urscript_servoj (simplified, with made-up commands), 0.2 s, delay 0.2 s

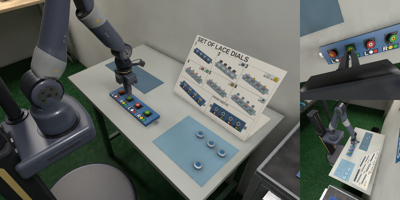R joints -3 37 113 1 30 1, 399 18 61, 0 1 -100, 1 -100 -1, 11. Torso joints 525. Base. Camera -6 -703 710, 45 61 -65, 77 -63 -6
servoj([-0.0466, 0.6430, 1.9689, 0.0216, 0.5255, 0.0149])
rq_move(230)
set_torso([0.525])
set_base([0.000, 0.000, 0.0000])

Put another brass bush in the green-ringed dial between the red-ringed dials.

servoj([-0.0438, 0.6512, 1.9715, 0.0149, 0.5169, 0.0183])
rq_move(234)
set_base([0.000, 0.000, -0.0001])
